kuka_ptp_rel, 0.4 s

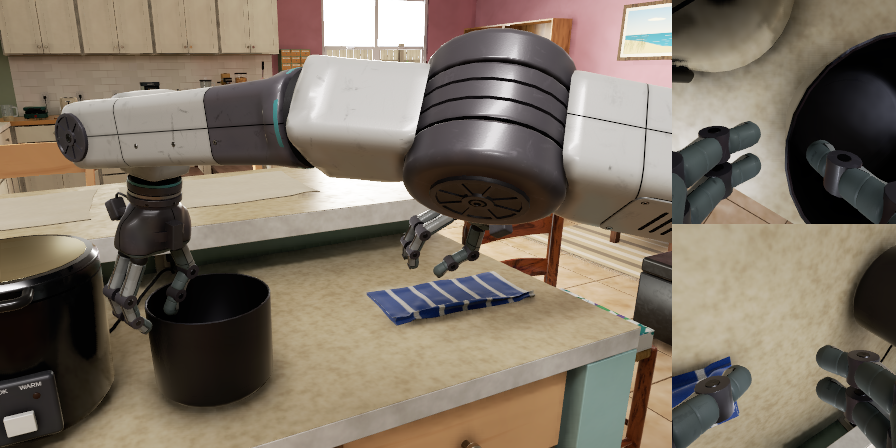R joints 104 -19 -97 68 78 -55 9, 561 359 1063, 34 47 -81, 0 87 50, 41, tips 0 -30 145, 12 29 147, -12 29 147. L joints -53 122 28 34 -52 75 -95, 591 745 1053, 15 9 -98, 50 -86 0, 29, tips 0 23 146, 12 -23 147, -12 -23 147. Torso joints 263. Camera -46 779 1341, 87 -39 -29, -41 -91 -2

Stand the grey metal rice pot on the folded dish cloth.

R: PTP_REL {A1 0.03, A2 0.10, A3 0.00, A4 0.17, A5 -0.05, A6 0.00, A7 0.10}
L: PTP_REL {A1 -2.62, A2 -0.58, A3 -0.05, A4 1.02, A5 1.19, A6 -3.00, A7 0.10}
L: GRIP(13.2)
L: SET_thumb({thumb_x 0.0, thumb_y -8.0, thumb_z 0.0})
L: SET_index({index_x 0.0, index_y 6.3, index_z 0.0})
L: SET_middle({middle_x 0.0, middle_y 7.6, middle_z 0.1})
